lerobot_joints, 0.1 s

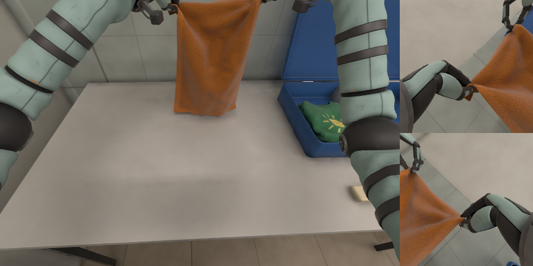R joints 80 36 -1 73 73 -70 9, 742 -191 402, 61 34 -71, 62 35 70, 0, tips 11 36 103, 16 50 106, 3 42 103. L joints 91 37 -36 73 59 -50 37, 743 32 383, 61 -35 -72, -62 36 -70, 0, tips 12 -37 102, 16 -48 105, 3 -49 104. Torso joints 174. Base. Head -3 36. Camera 194 -5 507, 66 -4 -75, -5 -100 1
{"right_j1.pos": 79.8, "right_j2.pos": 36.4, "right_j3.pos": -0.7, "right_j4.pos": 73.2, "right_j5.pos": 73.2, "right_j6.pos": -69.5, "right_j7.pos": 9.0, "right_grip.pos": 0, "right_thumb_x.pos": 11.0, "right_thumb_y.pos": 36.4, "right_thumb_z.pos": 103.2, "right_index_x.pos": 15.8, "right_index_y.pos": 50.1, "right_index_z.pos": 106.2, "right_middle_x.pos": 3.2, "right_middle_y.pos": 41.8, "right_middle_z.pos": 102.5, "left_j1.pos": 91.0, "left_j2.pos": 36.9, "left_j3.pos": -36.0, "left_j4.pos": 73.2, "left_j5.pos": 58.9, "left_j6.pos": -50.2, "left_j7.pos": 36.7, "left_grip.pos": 0, "left_thumb_x.pos": 11.9, "left_thumb_y.pos": -37.3, "left_thumb_z.pos": 102.3, "left_index_x.pos": 15.7, "left_index_y.pos": -47.6, "left_index_z.pos": 104.9, "left_middle_x.pos": 3.2, "left_middle_y.pos": -48.6, "left_middle_z.pos": 104.4, "t1.pos": 174.3, "forward.pos": 0.0, "left.pos": 0.0, "turn_left.pos": 0.0, "pan.pos": -3.0, "tilt.pos": 35.9}

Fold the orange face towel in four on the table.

{"right_j1.pos": 78.3, "right_j2.pos": 36.6, "right_j3.pos": -0.8, "right_j4.pos": 74.8, "right_j5.pos": 73.8, "right_j6.pos": -70.5, "right_j7.pos": 10.2, "right_grip.pos": 0, "right_thumb_x.pos": 15.6, "right_thumb_y.pos": 56.4, "right_thumb_z.pos": 93.5, "right_index_x.pos": 16.5, "right_index_y.pos": 30.6, "right_index_z.pos": 97.9, "right_middle_x.pos": 3.5, "right_middle_y.pos": 39.9, "right_middle_z.pos": 101.6, "left_j1.pos": 89.9, "left_j2.pos": 37.2, "left_j3.pos": -36.2, "left_j4.pos": 74.9, "left_j5.pos": 58.8, "left_j6.pos": -51.4, "left_j7.pos": 37.9, "left_grip.pos": 0, "left_thumb_x.pos": 15.2, "left_thumb_y.pos": -53.5, "left_thumb_z.pos": 94.3, "left_index_x.pos": 16.4, "left_index_y.pos": -34.0, "left_index_z.pos": 99.0, "left_middle_x.pos": 3.7, "left_middle_y.pos": -42.5, "left_middle_z.pos": 101.4, "t1.pos": 174.3, "forward.pos": 0.0, "left.pos": 0.0, "turn_left.pos": 0.0, "pan.pos": -2.9, "tilt.pos": 36.0}
